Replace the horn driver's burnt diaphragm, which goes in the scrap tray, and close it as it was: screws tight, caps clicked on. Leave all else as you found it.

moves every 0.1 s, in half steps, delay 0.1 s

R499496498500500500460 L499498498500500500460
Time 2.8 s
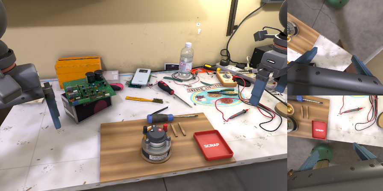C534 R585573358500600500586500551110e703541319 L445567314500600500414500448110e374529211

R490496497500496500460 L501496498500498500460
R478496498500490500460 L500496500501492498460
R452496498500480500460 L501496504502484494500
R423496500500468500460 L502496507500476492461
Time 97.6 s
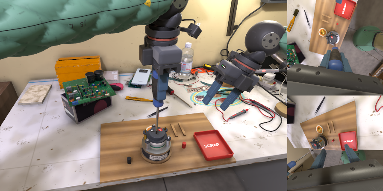C534 R554587366458591493589542515060e696546327 L510565348500600500516500401029e415521266

L488498498500604500500e498540514
L486496498500608500500e497540512
L487498496498606499500e498538512
L488496497500606500500e498538512
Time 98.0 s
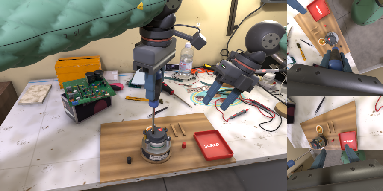C534 R554587366458591493589542515060e696546327 L507566348500600500440500420029e412528267

L488498497500602500500e499534510
L489498495500596500500
L493502496500578500500
L495508496500550500500
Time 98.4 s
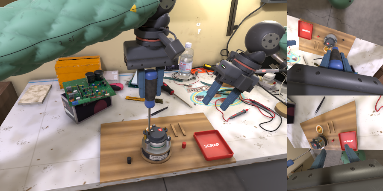C534 R554587366458591493589542515060e696546327 L505566348500600500401500485029e410535268

L497510497500524500500
L499510498
hold
L499500498
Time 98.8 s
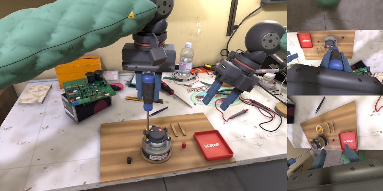C534 R554587366458591493589542515060e696546327 L504568348500600500400500509029e410538268

hold
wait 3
L501500496
L501506496
L501508496
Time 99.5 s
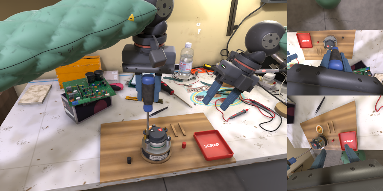C534 R554587366458591493589542515060e696546327 L504569348500600500400500509029e410538268

L499508496500494500500
L499502496500456500500
L499500496500414500500
L499500496500396500500e504482499
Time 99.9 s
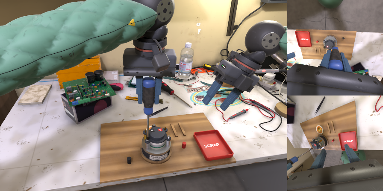C534 R554587366458591493589542515060e696546327 L504571348500600500400500495029e409538268

L499500496500392500500
L499500496500394500500
L499500496500392500500e507476498
L499500496500392500500
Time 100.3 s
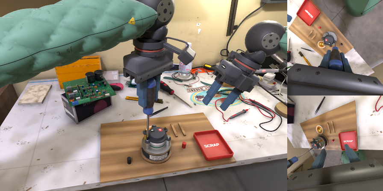C534 R554587366458591493589542515060e696546327 L504571348500600500434500425029e409533266

L499500496500394500500
L501500496500394500500
L501500496500390500500e509476498
L501500496500388500500
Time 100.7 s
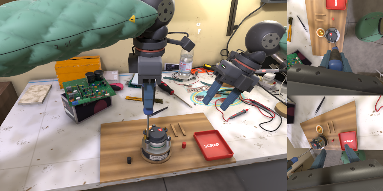C534 R554587366458591493589542515060e696546327 L504571347500600500510500400029e410527265

L501500496500390500500
L501500498500386500500e511470497
L501500498500388500500
L501500498500388500500
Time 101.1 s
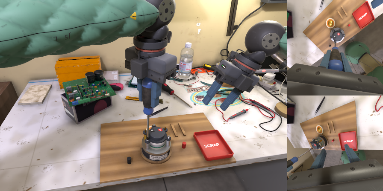C534 R554587366458591493589542515060e696546327 L505570347500600500581500442029e411519262

L501500498502388501500e516466496
L499500498502388501500
L499500498502386501500
L499500498500388500500e524462497
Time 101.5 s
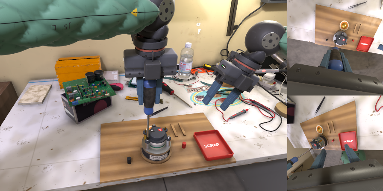C534 R554587366458591493589542515060e696546327 L505570347500600500597500523029e413510260

L501500498499388502500
L501500498499386502500
L499500498499384502500
L497500497500386500500
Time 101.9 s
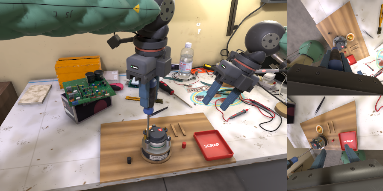C534 R554587366458591493589542515060e696546327 L505570348500600500547500588029e417500257

L497500497499414502500e528466498
L499500498499460502500
hold
hold
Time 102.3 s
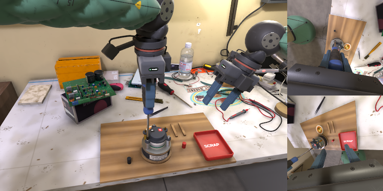C534 R554587366458591493589542515060e696546327 L505570348501600500488500599029e421492254

hold
L497492495
L499486496501510502500
L501486496499550502500
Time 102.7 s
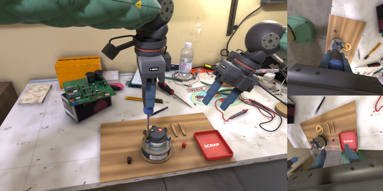C534 R554587366458591493589542515060e695546327 L505570348501600500488500599029e421492254

L504492495499594502500
L501498496500612500500
L499498496500612500500e482554524
L497496495500612500500
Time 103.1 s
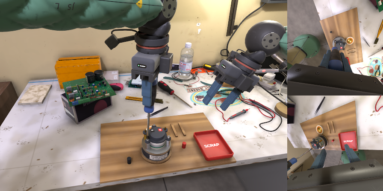C534 R554587366458591493589542515060e696546327 L505569347500600500545500589029e418500257

L499496496500612500500
L499498496500610500500
L499498496500612500500e490550520
L497496497501612498500
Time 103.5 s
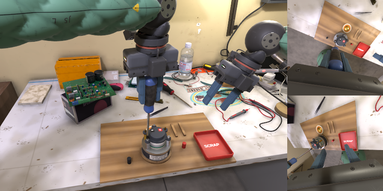C534 R554587366458591493589542515060e696546327 L505569347499600500597501525029e413510260

L497496497500612500500
L497498497500612500500e498544520
L499498498500612500500
L499496498500612500500
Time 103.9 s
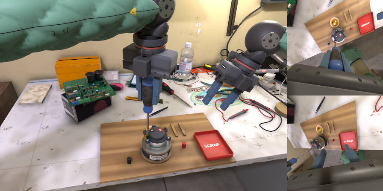C534 R554587366458591493589542515060e696546327 L504569347500600500583500444029e411518262

L498498499500610500500
L498498499500610500500e503538518
L498498499500610500500
L501498498500606500500
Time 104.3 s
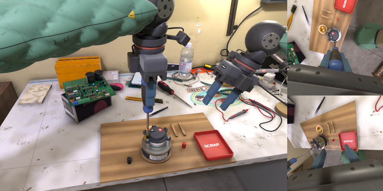C534 R554587366458591493589542515060e696546327 L504569347500600500512500401029e410526264

L501496498500608500500
L501498498500606500500e506532516
L501498498500606500500
L501500498500608500500
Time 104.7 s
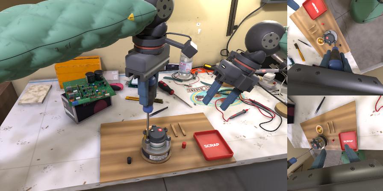C534 R554587366458591493589542515060e696546327 L504569348500600500437500422029e409533266

L501502498500606500500
L501502498500608500500e510528515
L501504498500580500500
L501502498500534500500
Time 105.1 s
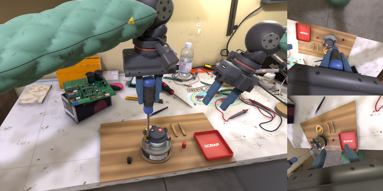C534 R554587366458591493589542515060e696546327 L504570348500600500400500493029e409539268

L499502496500478500500
L499502496500430500500
L499502496500400500500
L499502498500390500500
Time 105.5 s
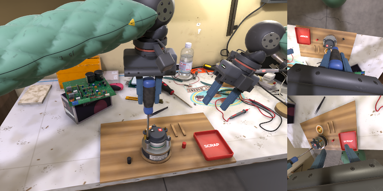C534 R554587366458591493589542515060e696546327 L504570348500600500401500484029e409539268

L499502496500392500500e506480500
L499502496500390500500
L499502496500390500500
L499502496500392500500
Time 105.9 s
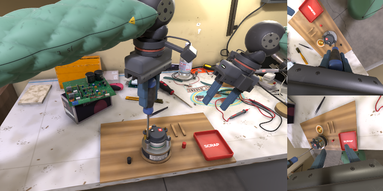C534 R554587366458591493589542515060e696546327 L504570348500600500444500417029e409533266

L499502496500390500500e507476498
L499502496500388500500
L501502496500386500500
L501502496500386500500e509472497
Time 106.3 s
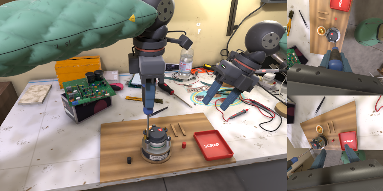C534 R554587366458591493589542515060e696546327 L504570347500600500522500402029e410527265

L501502496500386500500
L501502498500388500500
L501502498500384500500
L501502498502386501500e512468495
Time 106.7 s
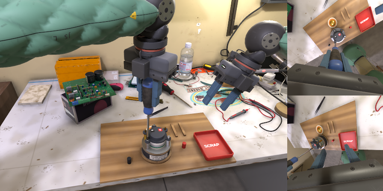C534 R554587366458591493589542515060e696546327 L505570347500600500588500452029e411519263

L499502498502386501500
L499502498500384500500
L499502498500386500500e520462496
L499502498499388502500
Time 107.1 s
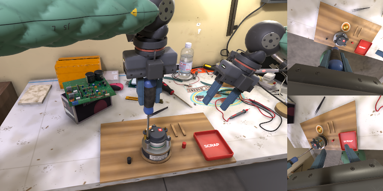C534 R554587366458591493589542515060e696546327 L505570347501600500593500536029e413511260

L499502498499386502500
L499502498499388502500
L499502498499388502500
L499502498499396502500
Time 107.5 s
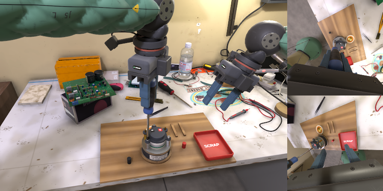C534 R554587366458591493589542515060e696546327 L505570348501600500536500593029e417501257

L497502497499438502500
hold
L497502495
hold
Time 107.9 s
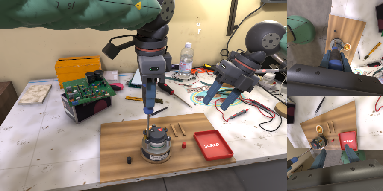C534 R554587366458591493589542515060e696546327 L505570348500600500488500599029e420495255

L499500496
L499492498
L499486496499510502500
L499486496500554500500e497522516
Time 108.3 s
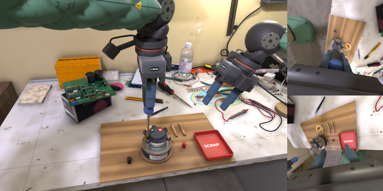C534 R554587366458591493589542515060e696546327 L505570348500600500488500599029e420495255

L502492494500596500500
L499498496500612500500
L499498496500610500500
L499498496500610500500
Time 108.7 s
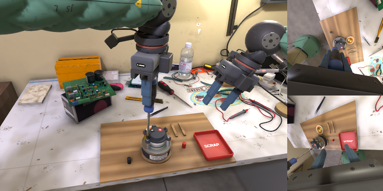C534 R554587366458591493589542515060e696546327 L505569347500600500547500588029e417501257

L499498496500612500500
L499496496500614500500e490550520
L499496496501612498500
L499498498500610500500
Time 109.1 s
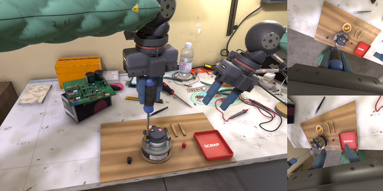C534 R554587366458591493589542515060e696546327 L505569347500600500597500523029e413512260

L497498497500614500500e496546520
L497498497500612500500
L499498498500610500500
L498498499500612500500e501542519
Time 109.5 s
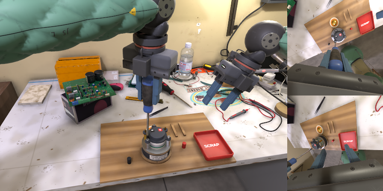C534 R554587366458591493589542515060e696546327 L504569347500600500581500442029e410520262

L498496499500614500500
L499496498500610500500
L499498498498608499500
L500498500500608500500e506532516
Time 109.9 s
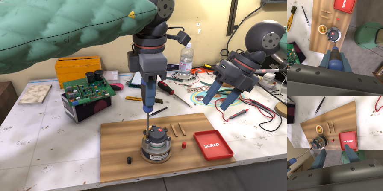C534 R554587366458591493589542515060e696546327 L504569347500600500511500401029e409528265

L500498500500608500500
L501496498500606500500
L501498498500606500500
L501500498500608500500
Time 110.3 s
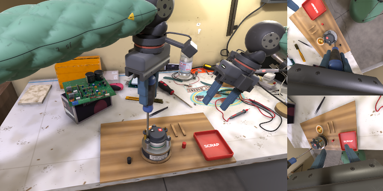C534 R554587366458591493589542515060e696546327 L504569348500600500435500424029e409534267

L501502498500606500500e510528515
L501504498500606500500
L501502498500576500500e506512508
L501504496500528500500e507492504
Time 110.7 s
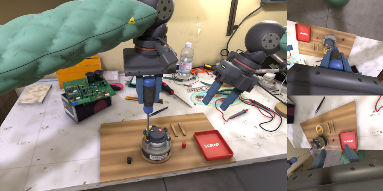C534 R554587366458591493589542515060e696546327 L504570348500600500400500495029e410540269

L499504496500480500500e504468495
L499504498500436500500
L497502497500412500500
L499502496500402500500e505478497
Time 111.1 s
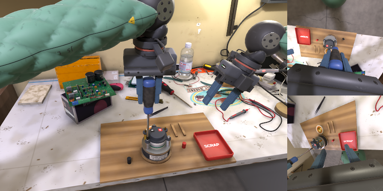C534 R554587366458591493589542515060e696546327 L504570348500600500401500486029e409534267

L499502496500392500500
L499502496500390500500
L499502496500386500500
L499502496500386500500e507474496
